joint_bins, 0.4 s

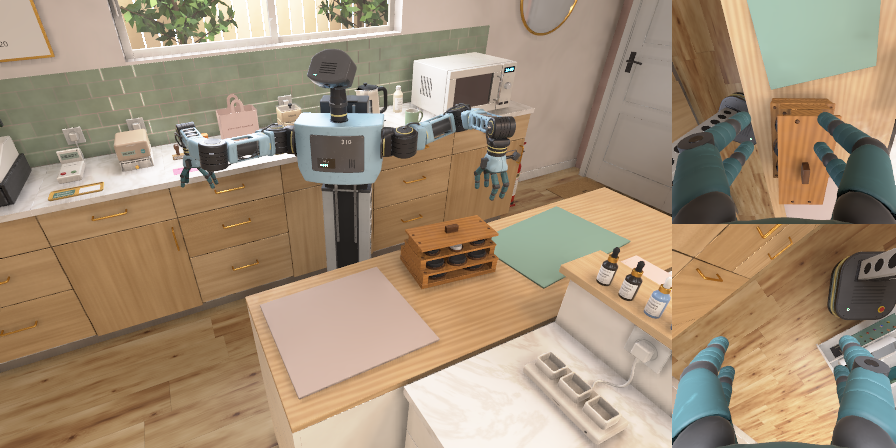R joints 98 26 85 116 83 88 -52, 78 -591 181, 0 0 -100, 0 100 0, 112, tips 19 -66 131, 19 66 131, -19 66 131, -19 -66 131. L joints 83 136 -68 122 -77 101 13, 177 533 252, 0 0 -100, 90 43 0, 69, tips 19 43 131, 19 -42 131, -19 -43 131, -19 43 131. Torso joints 686. Base. Camera 1459 231 916, -83 -15 -54, -16 99 -4

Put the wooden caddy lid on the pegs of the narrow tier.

done
